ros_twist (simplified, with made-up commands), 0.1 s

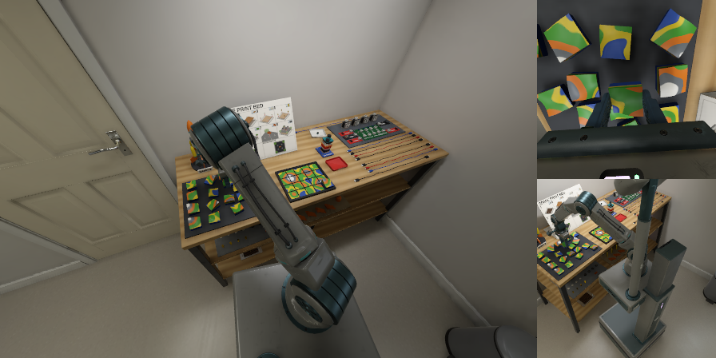R 576 222 68, 0 -1 -100, 99 15 0, 44. Base. Camera 0 136 715, 64 -13 -75, -19 -98 0

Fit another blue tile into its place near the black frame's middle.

twist: {linear: {x: 0.007, y: -0.219, z: 0.047}, angular: {x: 0.00, y: 0.00, z: 0.00}}
gripper: {position: 0.034}
cmd_vel: {linear: {x: 0.000, y: 0.000}, angular: {z: 0.00}}
